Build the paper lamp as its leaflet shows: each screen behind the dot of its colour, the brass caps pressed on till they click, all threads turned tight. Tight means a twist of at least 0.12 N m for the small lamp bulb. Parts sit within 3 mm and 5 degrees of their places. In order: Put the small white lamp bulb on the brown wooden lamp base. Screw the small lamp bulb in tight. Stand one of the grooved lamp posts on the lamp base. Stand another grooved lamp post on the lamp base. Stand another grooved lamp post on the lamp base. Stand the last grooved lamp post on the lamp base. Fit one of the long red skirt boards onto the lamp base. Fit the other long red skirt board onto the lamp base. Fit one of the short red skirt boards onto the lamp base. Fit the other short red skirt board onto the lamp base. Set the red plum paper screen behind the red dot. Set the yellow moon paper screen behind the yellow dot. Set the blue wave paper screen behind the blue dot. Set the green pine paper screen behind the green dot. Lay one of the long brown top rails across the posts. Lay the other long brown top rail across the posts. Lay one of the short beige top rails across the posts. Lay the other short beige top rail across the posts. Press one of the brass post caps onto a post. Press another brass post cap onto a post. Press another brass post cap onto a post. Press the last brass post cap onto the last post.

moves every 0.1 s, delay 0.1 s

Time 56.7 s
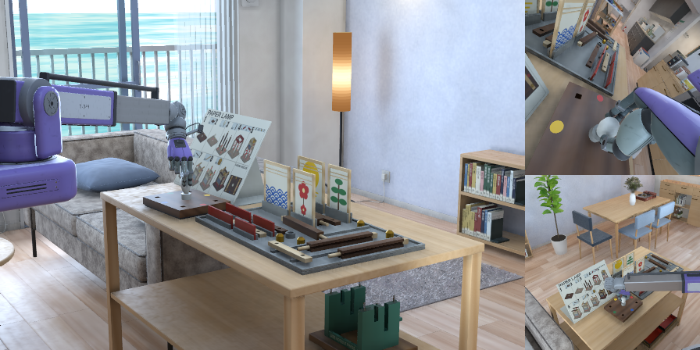C512 R436630852500600500528500404027t515524622i525566623m506567622r492529564l483531556e416575854

Ri500501500m499500500r500500501
Rt500499500m500501500r500500499
Ri500501500r500500499
Rt500499500i500502500m500502500
Rt500495500i499506500m500505500r500500502l500500502
Ri499508499m501507500r500501505l500499505
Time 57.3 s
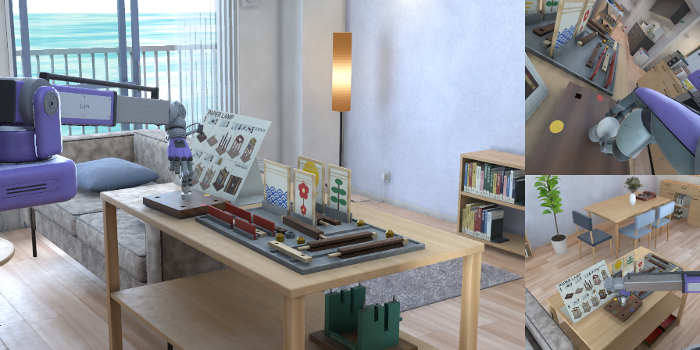C512 R436630852500600500528500404033t515522622i525569624m505570623r492529565l483531556e416575854

Rt500497500i499506499m501505500r500501506l500500509
Rt500501500i500502500l500500506
Rr500501503l500502508
R500498499500499500500r499501503
R499499498501483500500r499501503l500501506
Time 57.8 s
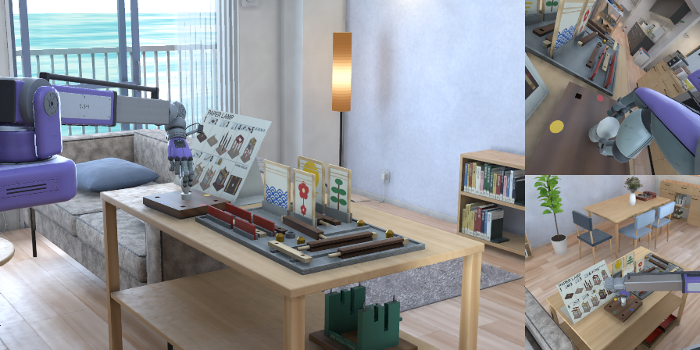C512 R436630852500600500528500404041t515519622i524576623m506576623r492530573l482531566e416575854

R499499498501461500500r499501503
R499499498500445500500r500500502l500501502
R500498498500441500500r500500502l500501502
R499498499500439500500
R500498498501440499500l501500501
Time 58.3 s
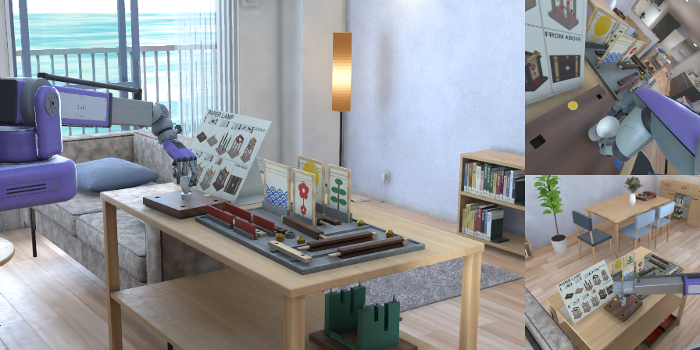C512 R436630852499600500585501447041t515520622i524576623m506576623r491531578l481532570e405575842

R500498499501439499500
R501498498501439500500
R500499499501440500500
R500499499502440500500
R500498499502442500500
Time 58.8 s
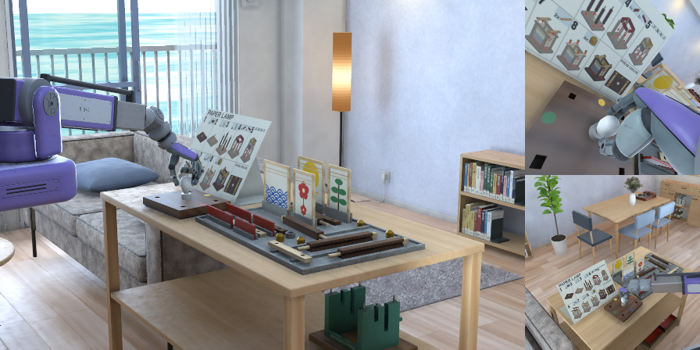C512 R436630852499600498589502545041t515520622i524576623m506576623r491532579l482532571e403574816

R501497498502444500500
R502498499502445500500
R502498499502446501500
R501498500502445501500
R501497500502442501500
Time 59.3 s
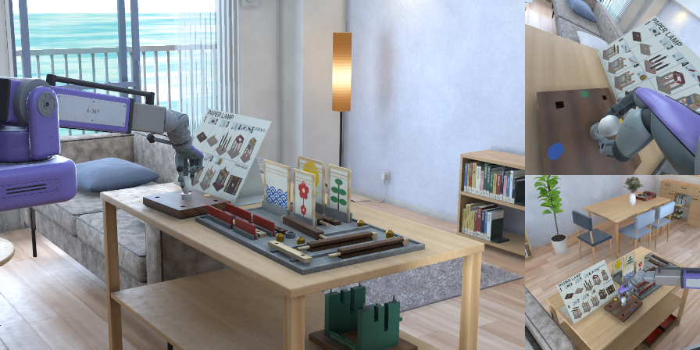C512 R436630852501600498516502599041t515520622i524576623m506576623r491532579l482532571e420574803

R501498500501440502500
R501498500501440502500
R500498500501447502500
R500498500501469501500
R501498499500488501500
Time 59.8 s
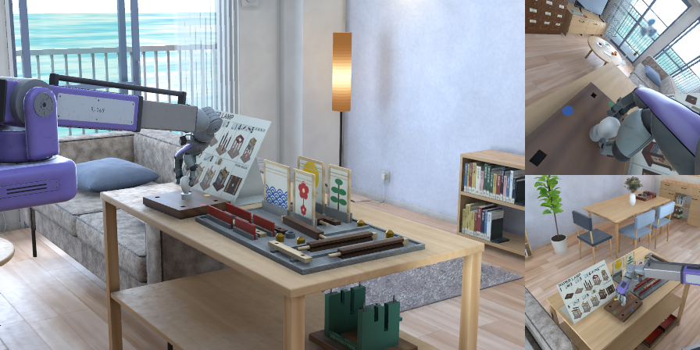C512 R436630852501600500431501572041t515520622i524576623m506576623r491532579l482532571e442575813

hold
Rt500503500i500492500m500498501
Rt500505500i500490500m500496501
Rt500505500i500490500m500495500
Rt500505500m500494500
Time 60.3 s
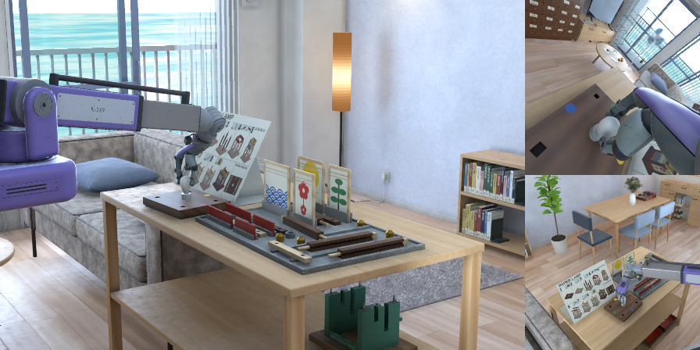C512 R436630852500600500427500569033t515523622i524569624m506573623r491532579l482532571e444575815

Rt501500500m500494500
Rm500494500
Rt501505499i499493499m500498499r500500499
R500499498t501515496i498489498m500495497r500499496l501500498
Rt502523493i498486497m500491496l502499496
Rt502525492i497484497m500489496r500499496
R500498499500509500500r500499496l502499496
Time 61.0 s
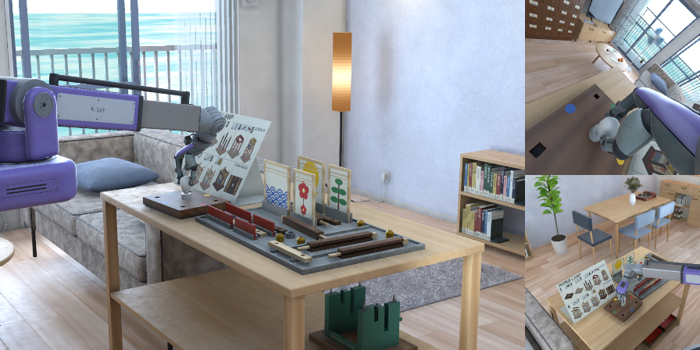C512 R436630852500600500427500569028t515525622i525567623m506568623r491531576l482532568e444575815

R500499498500529500500i497484496r500499496l502499496
R501499498500548500500r500499496l501499496
R501499498500557500500r500499496l501499496
R501499498500559499500
R500499498500556499500t504523492m499488496r500499496l501500497
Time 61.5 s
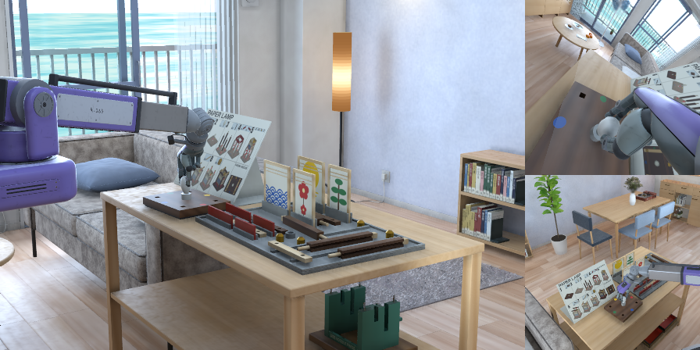C512 R436630852499600499473501596027t514525622i525567623m507568623r492529571l483530562e434575806

R500499498501554499500
R500499497501554499500i497483496r500499496
R500499497500554499500r500500496l500501499
R500499498499556499500
R500499498499556498500
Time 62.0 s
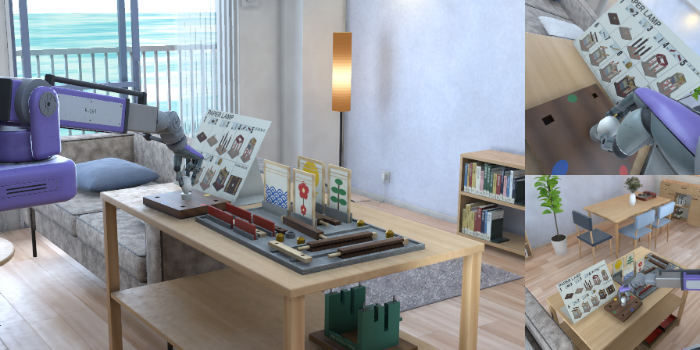C512 R436630852498600500561501579027t515526622i525568624m506568623r492528567l484530558e412574805

R500499498499539498500i497482496r500500497l500501499
R500498498499518498500
hold
hold
R500499498500506500500
